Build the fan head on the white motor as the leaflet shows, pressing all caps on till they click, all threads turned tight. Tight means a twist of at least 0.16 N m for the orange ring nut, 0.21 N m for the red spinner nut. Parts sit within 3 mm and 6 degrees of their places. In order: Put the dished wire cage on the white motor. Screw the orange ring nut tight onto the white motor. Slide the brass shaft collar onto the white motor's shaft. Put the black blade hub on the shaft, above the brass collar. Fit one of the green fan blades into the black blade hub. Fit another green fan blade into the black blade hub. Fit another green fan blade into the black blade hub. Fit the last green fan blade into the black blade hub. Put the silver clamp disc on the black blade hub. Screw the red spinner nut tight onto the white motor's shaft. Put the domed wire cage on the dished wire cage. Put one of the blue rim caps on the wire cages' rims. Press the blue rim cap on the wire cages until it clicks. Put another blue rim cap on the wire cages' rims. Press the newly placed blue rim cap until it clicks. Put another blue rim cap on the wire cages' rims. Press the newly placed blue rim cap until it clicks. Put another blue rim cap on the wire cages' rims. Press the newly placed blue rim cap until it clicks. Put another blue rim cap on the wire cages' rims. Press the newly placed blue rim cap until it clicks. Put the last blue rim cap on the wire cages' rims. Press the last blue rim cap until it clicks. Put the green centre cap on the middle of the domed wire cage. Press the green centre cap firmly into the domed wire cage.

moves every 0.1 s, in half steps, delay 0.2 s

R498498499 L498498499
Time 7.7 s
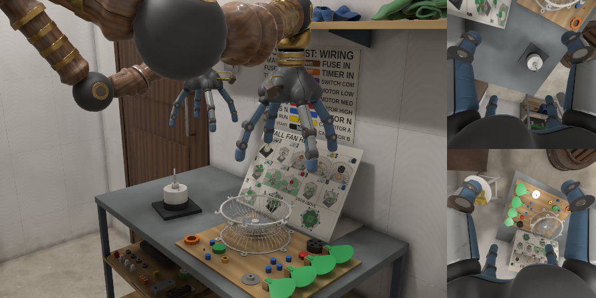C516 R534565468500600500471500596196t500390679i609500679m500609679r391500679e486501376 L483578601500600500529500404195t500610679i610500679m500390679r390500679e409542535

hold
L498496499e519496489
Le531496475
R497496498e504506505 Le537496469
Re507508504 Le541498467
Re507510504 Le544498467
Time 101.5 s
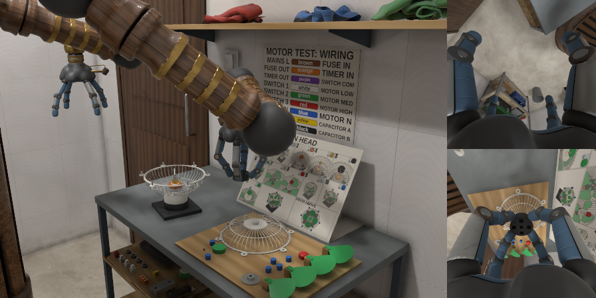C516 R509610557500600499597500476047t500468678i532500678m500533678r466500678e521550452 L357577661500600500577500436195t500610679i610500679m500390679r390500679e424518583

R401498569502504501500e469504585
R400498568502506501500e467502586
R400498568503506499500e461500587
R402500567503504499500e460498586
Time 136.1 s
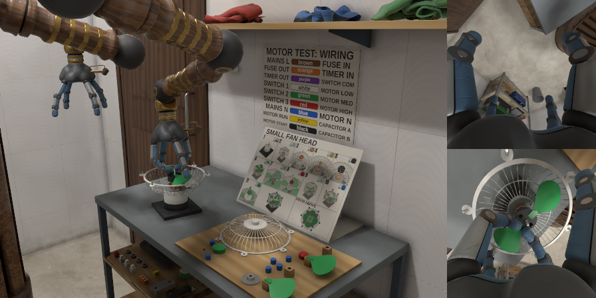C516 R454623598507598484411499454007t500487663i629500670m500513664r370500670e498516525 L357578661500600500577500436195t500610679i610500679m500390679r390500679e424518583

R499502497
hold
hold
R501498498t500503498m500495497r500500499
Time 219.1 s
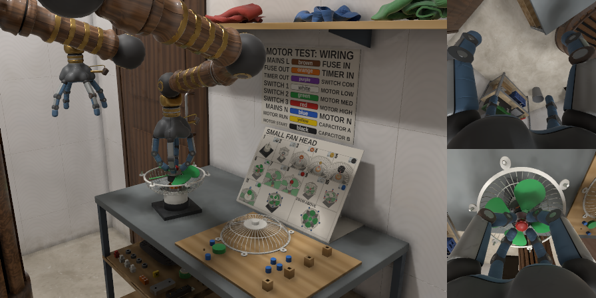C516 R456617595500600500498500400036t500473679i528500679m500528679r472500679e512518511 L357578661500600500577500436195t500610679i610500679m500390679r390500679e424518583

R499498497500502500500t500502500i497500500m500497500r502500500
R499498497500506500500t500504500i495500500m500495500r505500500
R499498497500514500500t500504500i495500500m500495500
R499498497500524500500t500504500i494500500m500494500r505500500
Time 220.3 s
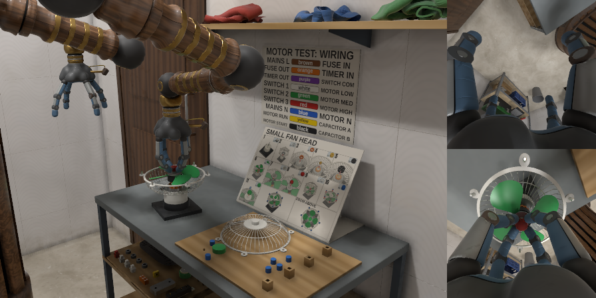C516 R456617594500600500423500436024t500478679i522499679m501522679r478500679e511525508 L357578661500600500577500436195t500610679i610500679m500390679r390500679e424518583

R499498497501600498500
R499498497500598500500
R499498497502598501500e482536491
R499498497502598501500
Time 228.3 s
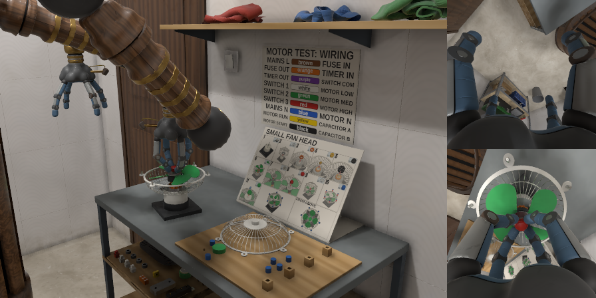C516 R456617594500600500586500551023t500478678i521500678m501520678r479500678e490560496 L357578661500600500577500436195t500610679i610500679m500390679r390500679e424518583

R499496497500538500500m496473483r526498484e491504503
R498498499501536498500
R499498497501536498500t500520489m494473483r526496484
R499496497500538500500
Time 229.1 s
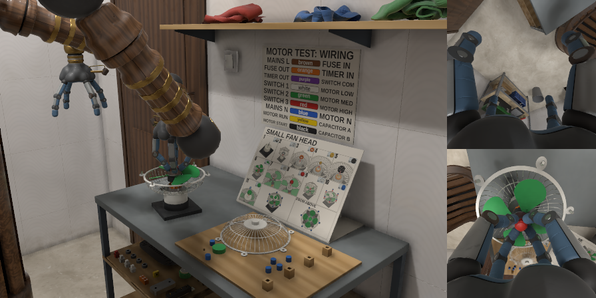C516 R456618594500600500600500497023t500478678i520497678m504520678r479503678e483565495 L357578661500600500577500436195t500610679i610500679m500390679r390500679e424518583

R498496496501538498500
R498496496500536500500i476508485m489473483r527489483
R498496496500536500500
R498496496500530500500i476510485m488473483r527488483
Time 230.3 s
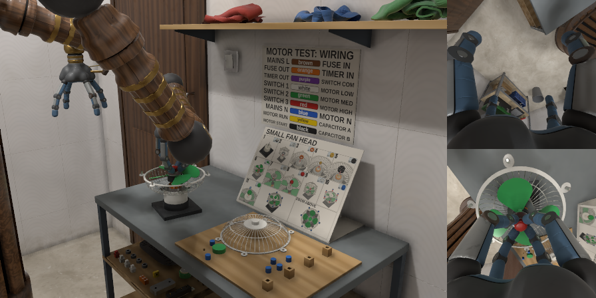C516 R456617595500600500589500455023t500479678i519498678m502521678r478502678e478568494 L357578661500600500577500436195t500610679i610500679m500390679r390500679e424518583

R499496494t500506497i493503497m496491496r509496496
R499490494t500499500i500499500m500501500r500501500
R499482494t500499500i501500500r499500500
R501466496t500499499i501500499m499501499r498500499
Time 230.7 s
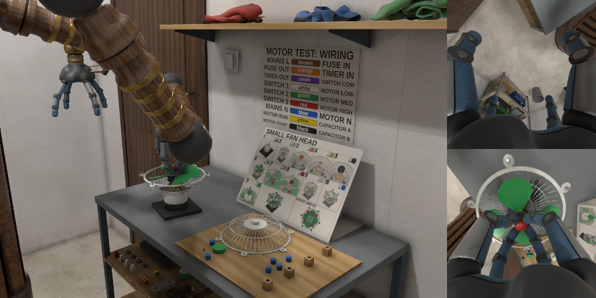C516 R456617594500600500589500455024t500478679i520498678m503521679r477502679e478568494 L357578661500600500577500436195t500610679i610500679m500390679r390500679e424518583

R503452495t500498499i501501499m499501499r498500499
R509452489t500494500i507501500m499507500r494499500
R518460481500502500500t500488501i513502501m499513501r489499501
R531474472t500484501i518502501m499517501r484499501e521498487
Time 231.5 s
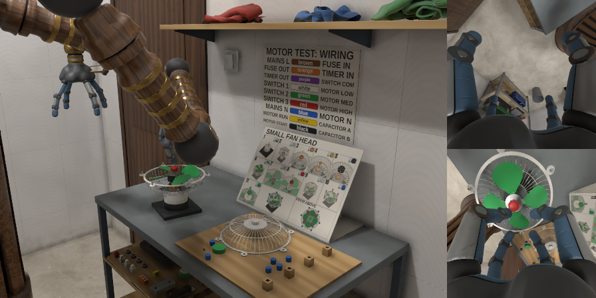C516 R464605588500600500588500453065t500457679i541500679m501541679r458501679e482567491 L357578661500600500577500436195t500610679i610500679m500390679r390500679e424518582

R556498448t500482500i519500500m500519500r481500500e526504457
R555500450498504499500t500482500i519500500m500519500r481500500e533498457
R555498450t500482500i519500500m500519500r481500500e535496458
R556498448498504499500t500482500i519500500m500519500r481500500e532496456
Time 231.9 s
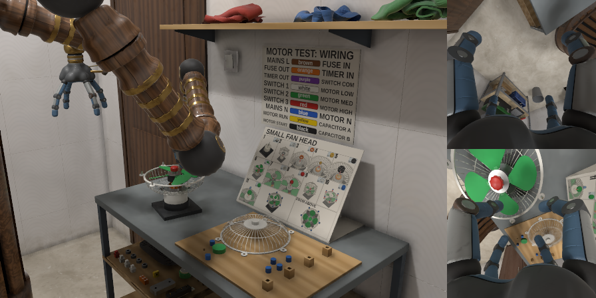C516 R476605577500600500587501450110t500434679i564500679m500564679r436500679e486571481 L357578661500600500577500436195t500610679i610500679m500390679r390500679e424518583

R556498448t500483500i519500500m500519500r481500500e529496457
R555500450499504502500t500482500i519500500m500519500r481500500e526496457
R554502452t500483499i519500499m500519499r481500499e523496458
R555512450498504499500t500482499i518500499m500518499r482500499e534490453
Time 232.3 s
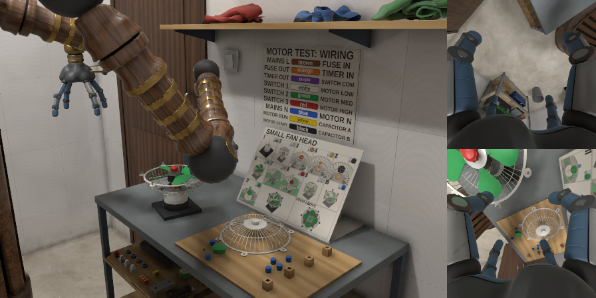C516 R489605567500600500586500448155t500412679i587500679m500587680r413500680e492571470 L357578661500600500577500436195t500610679i610500679m500390679r390500679e424518583

R555524450498504499500t500485498i518500497m500518497r482500497e545480446
R555544450t500487496i518500494m500518494r482500494e554472437
R556562448500504500500t500484491i518500491m500518491r482500490e540478436
R556580448t500487492r488500492e508500441
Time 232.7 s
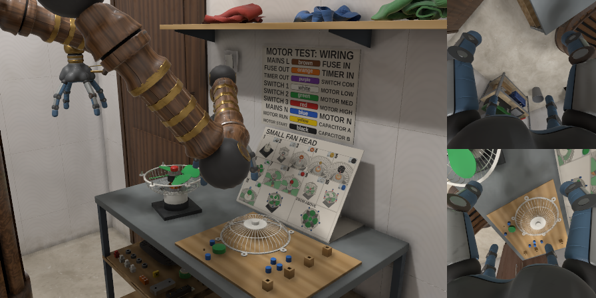C516 R501609557500600500584500446196t500390678i609500678m500610678r390500678e499570458 L357578661500600500577500436195t500610679i610500679m500390679r390500679e424518583

R552590451499504502500t500490494r493500495e486514450
R549590451500504500500t500496498e482516459
R546584456t500499500e483514465
R539568463501502498500e488510475
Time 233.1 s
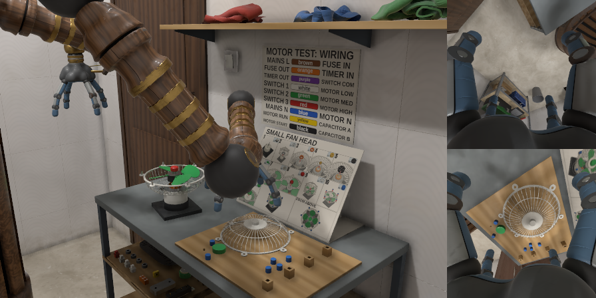C516 R513628546500600500583500444196t500375669i624500670m500624670r376500669e502569444 L357577661500600500577500436195t500610679i610500679m500390679r390500679e424518583

R528550473500502500500e493506486
R517530482500502500500e496502495
R508514491
R502504497
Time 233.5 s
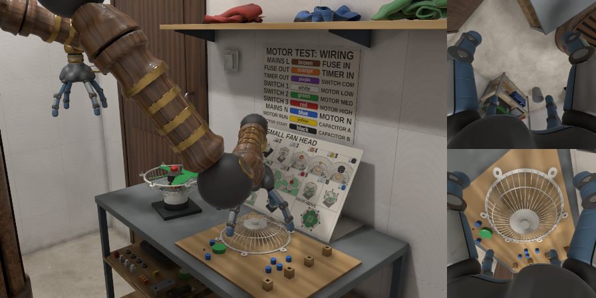C516 R521642539499600500582500443196t500375669i625500669m500625670r375500669e499571438 L357577661500600500577500436195t500610679i610500679m500390679r390500679e424518583

hold
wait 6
R497500501
R499504502
R499510502
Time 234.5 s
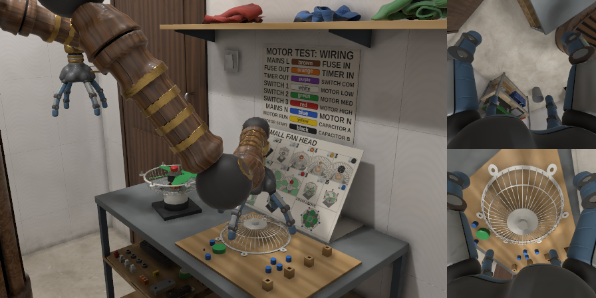C516 R522643539500600500582500442196t500375670i625500669m500625670r375500669e499572437 L357578661500600500577500436195t500610679i610500679m500390679r390500679e424518583

R499514502
R499518502501498498500
R500520500
R498520499
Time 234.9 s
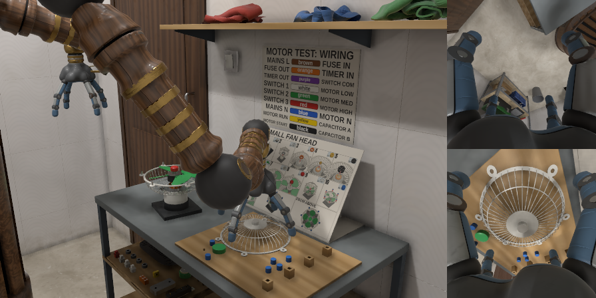C516 R522645540500600500582500442196t500375670i625500669m500625670r375500669e498572438 L357578661500600500577500436195t500610679i610500679m500390679r390500679e424518583

R498516499
R498510499
R498506499
hold
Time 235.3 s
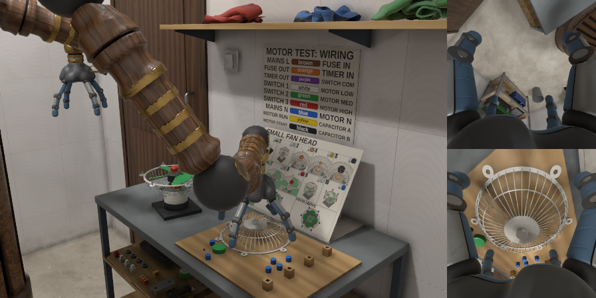C516 R523650540500600500582500443196t500375670i625500669m500625670r375500669e497573438 L357578661500600500577500436195t500610679i610500679m500390679r390500679e424518583

hold
hold
Rt500507505i494500504m500493505r505500504
Rt500513508i489500508m500488508r510500507
Rt500513508i488500508m500487508r512500508
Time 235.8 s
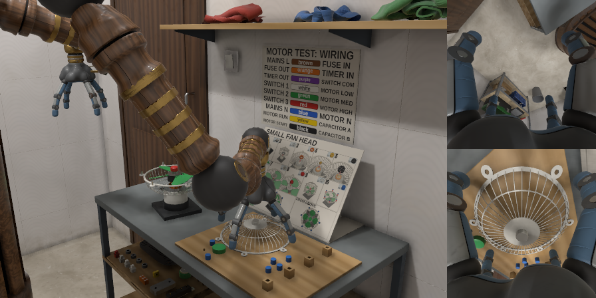C516 R523651540500600500582500443196t500375670i625500669m500625670r375500669e497573438 L357578661500600500577500436195t500610679i610500679m500390679r390500679e424518583

Rt500510505i488500507m500486506r512500507
Rt500507502i486500503m500486503r512500504
Rt500506501i487500502m500488501r512500502
Rt500494497i495500501m500498501r504500501
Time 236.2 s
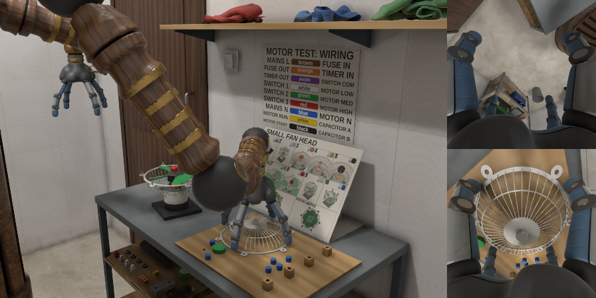C516 R523651540500600500582500443196t500390678i612500678m500610678r388500678e497573438 L357578661500600500577500436195t500610679i610500679m500390679r390500679e424518583

Rt500507502i480501506m500479506r518500506
Rt500523505i459501508m500458507r539500508
Rt500535506i440501504m500439503r558500506
Ri441502504r558501505
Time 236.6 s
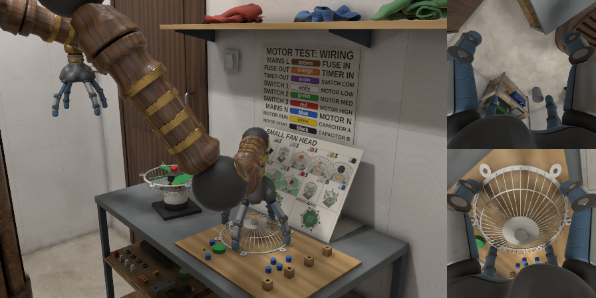C516 R523651540501600500582500443196t500390678i607499679m500606679r391500678e497573438 L357577661500600500577500436195t500610679i610500679m500390679r390500679e424518583

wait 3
R497498498
R497492498e511492505
R497474501
R496454502500498500500
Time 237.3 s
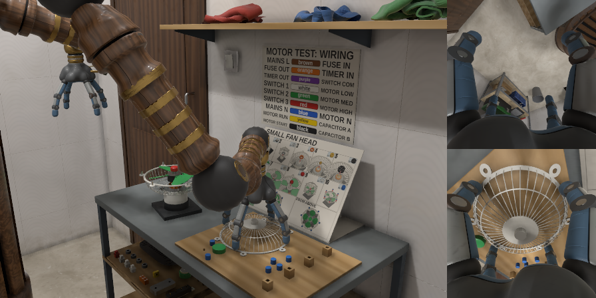C516 R522650540500600500582500443194t500391678i606499679m499605679r392500679e497573438 L357578661500600500577500436195t500610679i610500679m500390679r390500679e424518583

R484432509500494500500
R472416520500492500500e527482518
R454408537499484502500e534474535
R436404553499476502500e536472555
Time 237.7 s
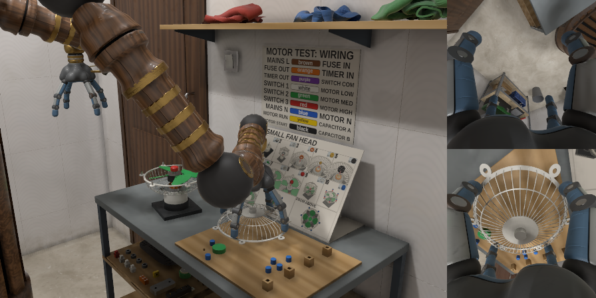C516 R520639542501600501584500445194t500391678i606499679m499605679r392499679e499571438 L357577661500600500577500436195t500610679i610500679m500390679r390500679e424518583

R421404568500472500500e533468573
R411408573500470500500e532466586
R407420575500468500500e526464594
R406436577500466500500e517464600
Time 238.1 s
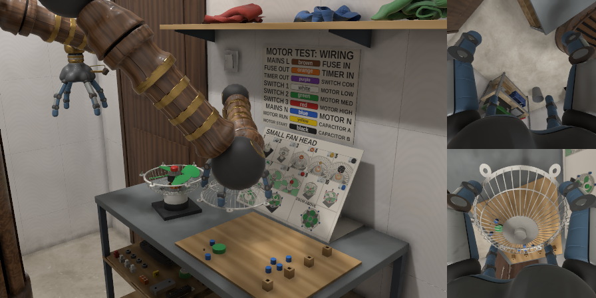C516 R506618554501600501592500461194t500391678i606499679m499605679r392499679e506566448 L357577661500600500577500436195t500610679i610500679m500390679r390500679e424518582

R407456578499466502500e506466600
R408474576501466503500e501464597
R408490576502466501500e509448595
R410500574502468501500i442503503m502442502r558502505e500450594
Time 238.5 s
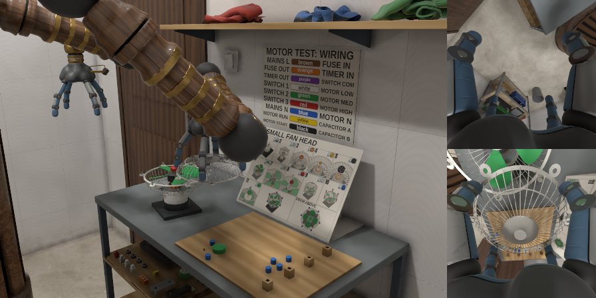C516 R486606570501600500599499486194t500391678i606499679m499605679r392499679e509558469 L357578661500600500577500436195t500610679i610500679m500390679r390500679e424518582

R415510570502470501500e480468588
R420518567503472502500e467482579
R436524553504476501500e466488562
R451526537503482499500e471494543
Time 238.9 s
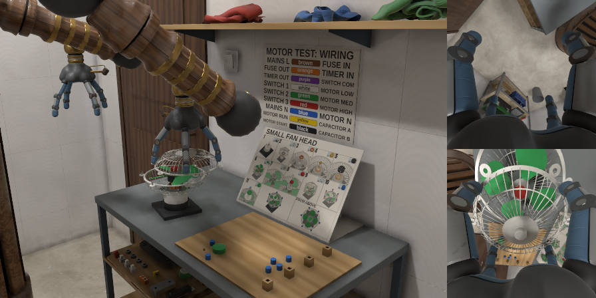C516 R466607587501600499600499510194t500392678i606499679m500605679r392500679e507549489 L357578661500600500577500436195t500610679i610500679m500390679r390500679e424518582

R471520522502488501500e481498526
R487512508e491500511
R499504502
hold
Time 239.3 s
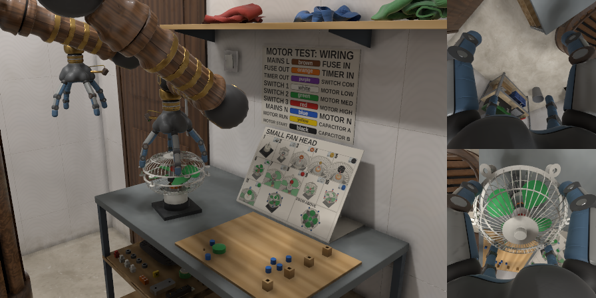C516 R456612595501600499598499522194t500392678i606499679m500605679r392500679e501547500 L357578661500600500577500436195t500610679i610500679m500390679r390500679e424518582

hold
R499498497502500501500
hold
R501500496
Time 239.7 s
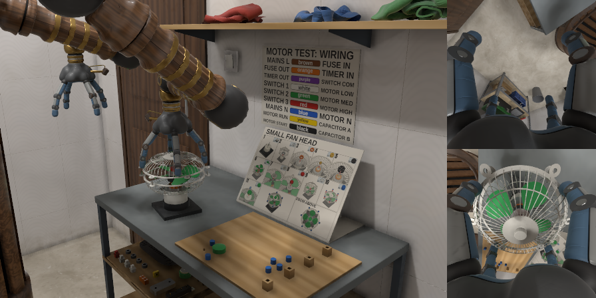C516 R456613595500600500598500522194t500392678i606499679m500605679r392500679e500547500 L357578661500600500577500436195t500610679i610500679m500390679r390500679e424518582

R501504496
R501506496
R501506496i442504504
R501508496
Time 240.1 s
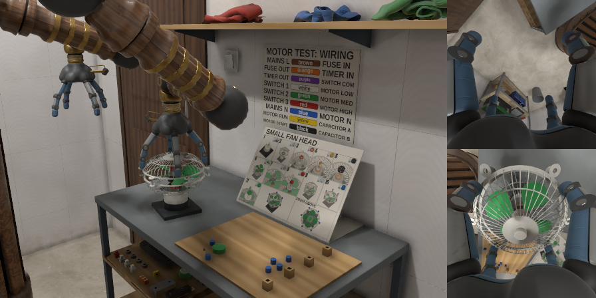C516 R456614595500600500598500522194t500392678i606499679m500605679r392500679e500548500 L357578661500600500577500436195t500610679i610500679m500390679r390500679e424518583

R502508497
R501508498
R499508497
R499508497
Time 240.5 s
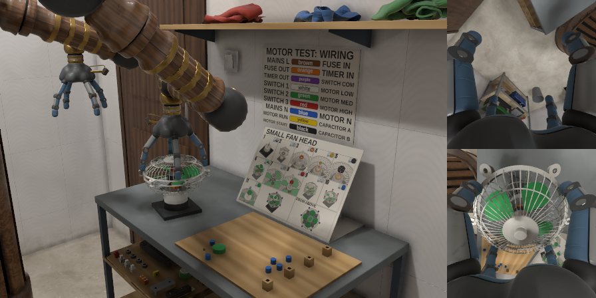C516 R456616595500600500598500522194t500392678i606499679m500605679r393500679e500549499 L357578661500600500577500436195t500610679i610500679m500390679r390500679e424518582

R501506496
R501506496
R499506497
R499504497
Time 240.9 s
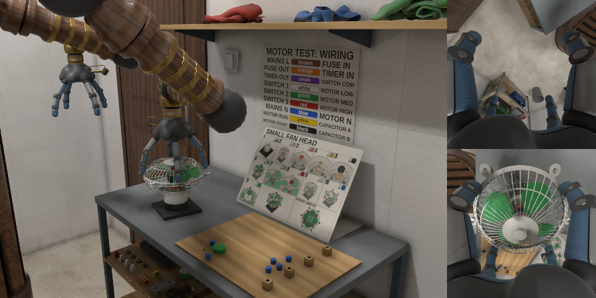C516 R456618594500600500598500522194t500392678i606499679m500605679r393500679e499549499 L357578661500600500577500436195t500610679i610500679m500390679r390500679e424518582

Ri442505503m501441502
R499500497
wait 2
Rt500516504i471503506m501470505r529501506
R499498497t500499500i500500501m500500501r500500501
R499494497i501500500m500501500r499500500
R501486496t500499500i501500500m500501500r499500500
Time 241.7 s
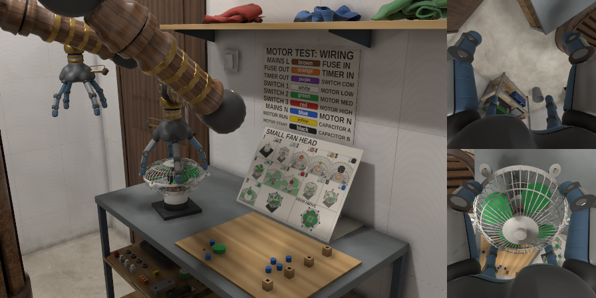C516 R456619595500600500598500522195t500391678i606499679m500605679r392500679e499550499 L357578661500600500577500436195t500610679i610500679m500390679r390500679e424518582

R502470497t500499500i501500499m500501500r499500499
R501456498t500497500i502500499m500502500r497500499e512480511
R499448497t500492497i509501496m500509497r492500496e514476512
R501446496t500489493i514501492m500513492r487500492e511478512
